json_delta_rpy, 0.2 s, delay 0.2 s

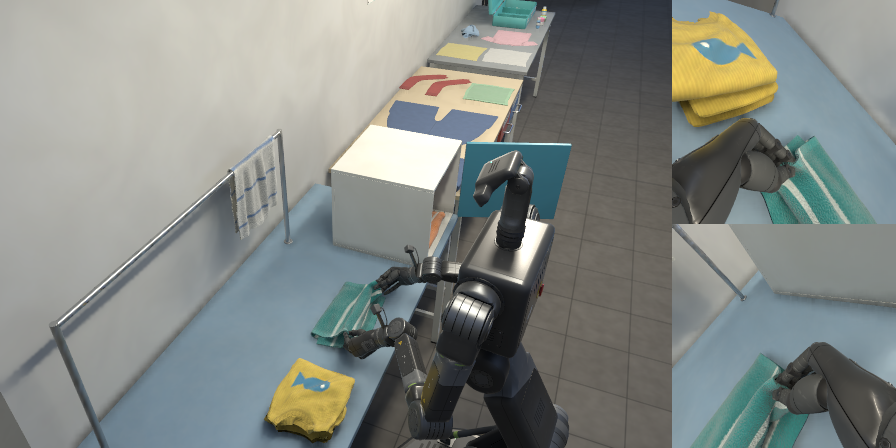R 443 -228 65, 61 63 -48, 53 -78 -34, 0, tips 16 40 125, 22 51 126, 5 51 126, -13 47 122, -28 49 109. L 421 31 65, 71 -52 -48, -40 -85 34, 0, tips 16 -39 124, 22 -50 126, 4 -48 126, -13 -47 122, -28 -49 110. Base. Camera -201 1190 1439, 40 -71 -58, -87 -49 -2

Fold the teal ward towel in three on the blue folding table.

{"right": {"position": {"x": 1.9, "y": -0.4, "z": -0.7}}, "left": {"position": {"x": 1.9, "y": 0.5, "z": -0.5}}}
